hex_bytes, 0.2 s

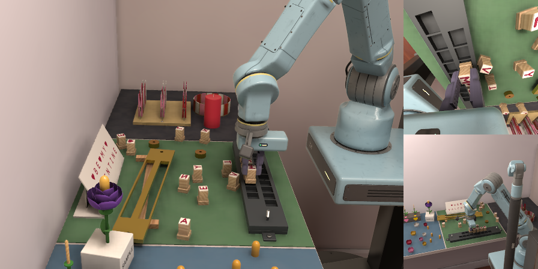R 121 486 899, 0 100 0, -100 0 -2, 18. Camera 540, 2 41 91, 100 -4 0

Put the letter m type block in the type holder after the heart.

80B7FB835800800800E26
